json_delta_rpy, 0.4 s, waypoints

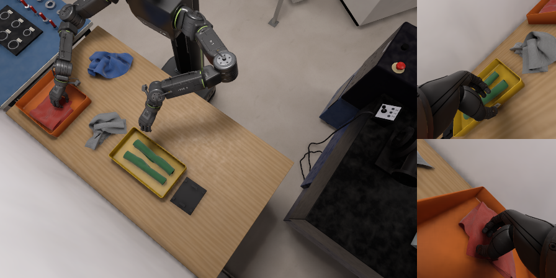R 676 -222 844, 21 0 -98, 98 -1 21, 26, tips 13 20 105, 18 58 105, 3 59 105, -11 59 102, -23 61 92. L 543 266 970, 0 0 -100, -100 9 0, 29, tips 13 -19 104, 18 -60 105, 3 -60 105, -11 -60 102, -23 -62 92. Base. Camera 734 724 2095, -24 -16 -96, -55 84 0

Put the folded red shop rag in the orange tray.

{"right": {"position": {"x": -0.3, "y": 9.7, "z": -3.1}, "middle": {"middle_x": 0.0, "middle_y": 0.5, "middle_z": 0.1}, "ring": {"ring_x": 0.2, "ring_y": -0.3, "ring_z": 0.4}, "little": {"little_x": -0.3, "little_y": 0.5, "little_z": 0.3}}, "left": {"position": {"x": -0.2, "y": 0.8, "z": 0.0}, "thumb": {"thumb_x": 0.1, "thumb_y": 0.5, "thumb_z": -0.2}, "index": {"index_x": 0.0, "index_y": -0.1, "index_z": -0.2}, "middle": {"middle_x": -0.3, "middle_y": -0.1, "middle_z": -0.1}, "ring": {"ring_x": 0.0, "ring_y": -0.4, "ring_z": 0.0}, "little": {"little_x": -0.2, "little_y": 0.5, "little_z": -0.1}}, "base": {"forward": 0.3, "left": -0.4, "turn_left": 0.0}}
